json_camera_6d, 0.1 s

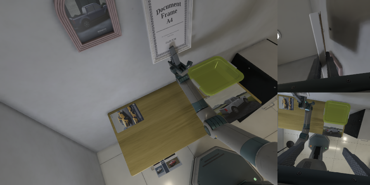R 498 -316 352, 11 55 83, 90 -42 16, 128. L 163 -230 732, -46 -55 -70, -39 -58 72, 15. Camera 1787, -11 -54 -83
{"right": {"position": [0.498, -0.316, 0.352], "rotation": [-0.432, -0.726, 0.535, 0.895, -0.418, 0.155], "gripper": 0.128}, "left": {"position": [0.163, -0.230, 0.732], "rotation": [0.796, -0.603, -0.052, -0.392, -0.579, 0.715], "gripper": 0.015}}

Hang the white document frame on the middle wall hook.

{"right": {"position": [0.498, -0.316, 0.352], "rotation": [-0.432, -0.727, 0.534, 0.895, -0.418, 0.155], "gripper": 0.128}, "left": {"position": [0.149, -0.253, 0.747], "rotation": [0.800, -0.598, -0.047, -0.395, -0.584, 0.709], "gripper": 0.000}}
